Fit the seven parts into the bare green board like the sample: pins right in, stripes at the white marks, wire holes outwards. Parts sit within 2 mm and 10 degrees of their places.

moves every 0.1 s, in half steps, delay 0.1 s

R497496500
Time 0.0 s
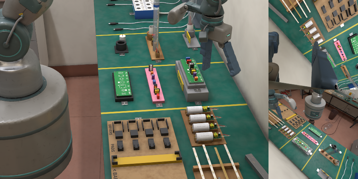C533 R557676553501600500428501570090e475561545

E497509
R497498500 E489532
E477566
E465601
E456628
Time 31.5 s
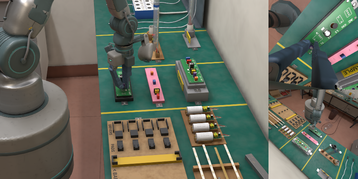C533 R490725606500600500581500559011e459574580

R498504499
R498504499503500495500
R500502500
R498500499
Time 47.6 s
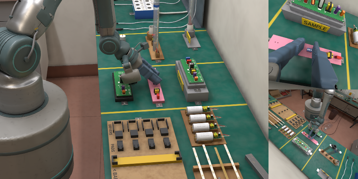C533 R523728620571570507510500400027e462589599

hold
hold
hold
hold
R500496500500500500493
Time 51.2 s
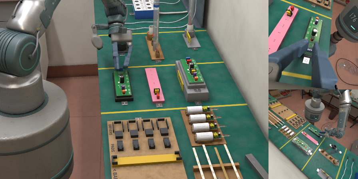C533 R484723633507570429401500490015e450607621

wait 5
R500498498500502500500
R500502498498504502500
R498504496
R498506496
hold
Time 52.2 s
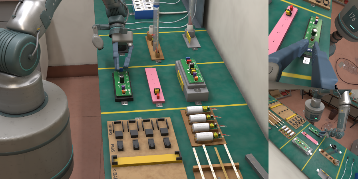C533 R484723633505570429400499492015e451608621

hold
R500500498
hold
R500502498
R500506498
R500498498
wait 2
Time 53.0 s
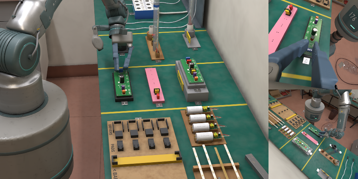C533 R484724633505570428400499492015e451609621

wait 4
R498498496
hold
R498498496
hold
R500500498
R500502498
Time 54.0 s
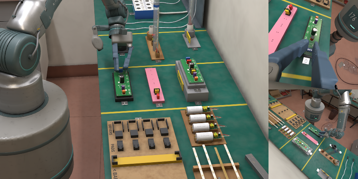C533 R484724633505570429400499492015e451608621

hold
R500502498
hold
hold
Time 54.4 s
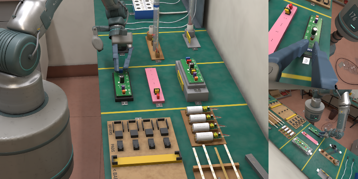C533 R484725633505570429400499492015e451609621

hold
R500498496500500500510
R500498496500500500507
hold
hold
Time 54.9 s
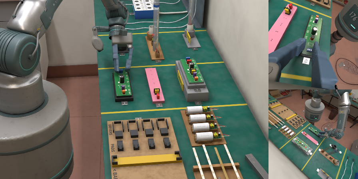C533 R484725633505570428400499492025e451609621

hold
hold
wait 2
R498488498
R498478496502500500500
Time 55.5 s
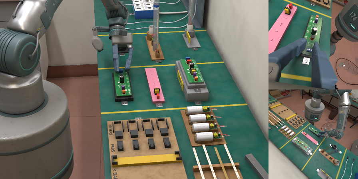C533 R484725633505570428400499492022e451609621

R507472489508500501500
R520474478514500501500
R537482465526500502500
R552494452538500503510
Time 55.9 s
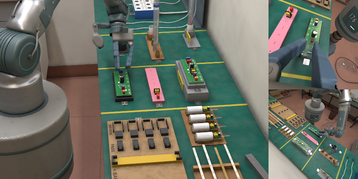C533 R486721631505573432400499492022e451603618

R566502438548500504500
R574504430552500503500
R577504429554500503500
R576504432554500503500
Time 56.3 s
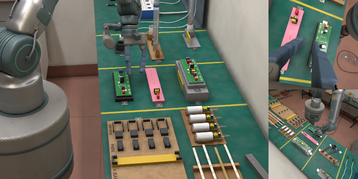C533 R498721620503590456400499491032e458588601

R570508438552500505500
R561510445546500502500
R546510460534500501500
R530508474522500500500
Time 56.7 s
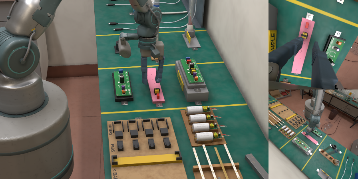C533 R514723606500600493400499491032e469580578

R515506487510500499500
hold
hold
hold
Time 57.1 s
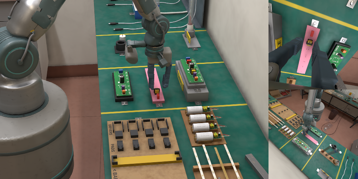C533 R517724603500600500400500491032e471580576

hold
hold
hold
R494498503
hold
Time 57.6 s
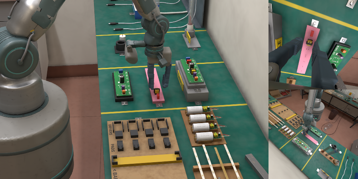C533 R517724603500600500400500491032e471580576

hold
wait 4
R500500500
R502504500
R502512500
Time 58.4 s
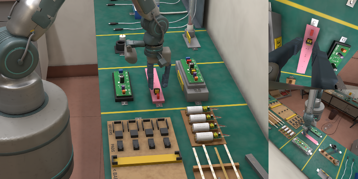C533 R517725604500600500400500491032e471580576

R500516500
R498518500
R498518498
R500514498
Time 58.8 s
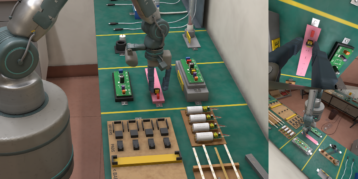C533 R517728604500600500400500491032e472583577

R500508500
R500502500
hold
R498498500500500500481
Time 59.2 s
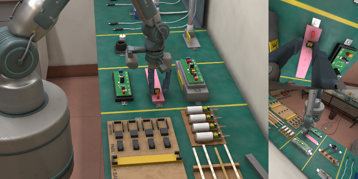C533 R518730604500600500400500491032e474584578

hold
hold
hold
hold
hold
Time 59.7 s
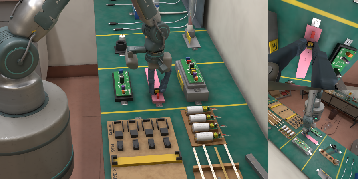C533 R518730604500600500400500491021e474584578

R498496500500500500492
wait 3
R498486500500502500500
R496474500500506500500
R490460501500522500500
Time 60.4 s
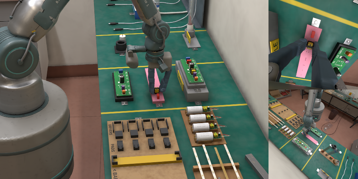C533 R518729604500600500400500492021e474584578

R484454505500540500500
R478462509500564500500
R471476512500584500500
R466492512500598500500
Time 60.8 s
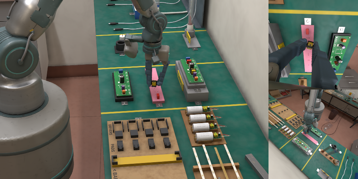C533 R515722605500600500403500525021e469579576

R466496512500606500500
R465498511500608500500
R467496510500608500500
R468496511498608499500
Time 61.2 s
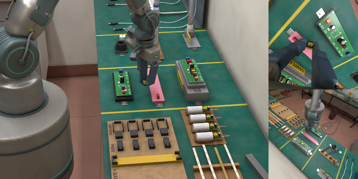C533 R508721608500600500445500583021e465577577

R468498510498610499500
R467498511500610500500
R467498508500608500500
R466498507500608500500
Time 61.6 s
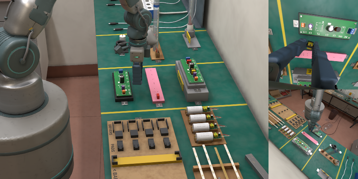C533 R502721610500600500517500598021e462575579

R466498505498608501500
R467498505500610500500
R466498505500606500500
R470506503500594500500
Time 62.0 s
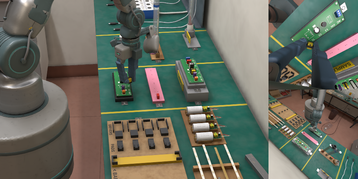C533 R495721611500600500585500552021e458573581

R475512503498578499500
R482518501498556499500
R487516501500536500500
R492510499
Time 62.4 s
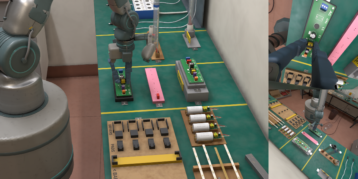C533 R491724612500600500599500515021e457574583

R496502498500506500500
hold
hold
hold
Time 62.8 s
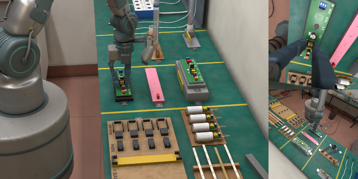C533 R491725612500600500600500510021e458575583

hold
hold
R500498498
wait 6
R500498500502502498500
R502500500504502496500
R500502500
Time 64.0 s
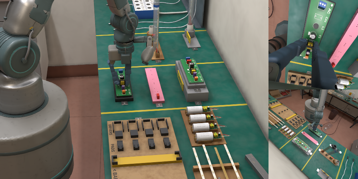C533 R491725612501600500600499509021e458575583

R500504500
R498504500
hold
hold
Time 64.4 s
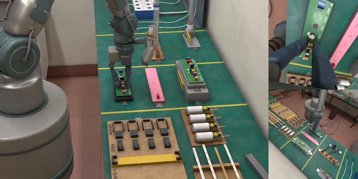C533 R491726612502600501600498509021e459576583

R500498500
R500500500
R500504500
R498504498
hold
